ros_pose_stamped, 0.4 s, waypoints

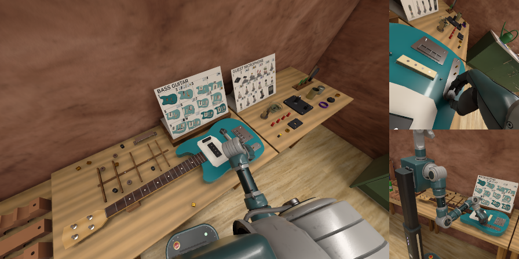R 381 -355 72, 1 1 -100, 12 -99 -1, 13, tips 9 32 123, 24 61 124, 6 58 123, -10 43 56, -22 42 51. Base. Head -17 53. Camera 121 -24 770, 58 -18 -80, -30 -95 0
pose: {position: {x: 0.3808, y: -0.3555, z: 0.0716}, orientation: {x: -0.998, y: -0.058, z: -0.006, w: 0.006}}
gripper: {position: 0.0128}
thumb: {thumb_x: 0.0091, thumb_y: 0.0316, thumb_z: 0.1229}
index: {index_x: 0.0238, index_y: 0.0613, index_z: 0.1242}
middle: {middle_x: 0.0061, middle_y: 0.0575, middle_z: 0.1229}
ring: {ring_x: -0.0100, ring_y: 0.0432, ring_z: 0.0557}
little: {little_x: -0.0218, little_y: 0.0417, little_z: 0.0510}
base: {forward: 0.0000, left: 0.0000, turn_left: 0.000}
head: {pan: -0.301, tilt: 0.921}

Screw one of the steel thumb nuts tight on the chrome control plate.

pose: {position: {x: 0.3831, y: -0.3565, z: 0.0720}, orientation: {x: -0.939, y: 0.345, z: 0.002, w: 0.001}}
gripper: {position: 0.0000}
thumb: {thumb_x: 0.0213, thumb_y: 0.0520, thumb_z: 0.1161}
index: {index_x: 0.0218, index_y: 0.0544, index_z: 0.1218}
middle: {middle_x: 0.0061, middle_y: 0.0561, middle_z: 0.1221}
ring: {ring_x: -0.0101, ring_y: 0.0435, ring_z: 0.0554}
little: {little_x: -0.0214, little_y: 0.0417, little_z: 0.0510}
base: {forward: 0.0002, left: 0.0000, turn_left: 0.001}
head: {pan: -0.303, tilt: 0.921}
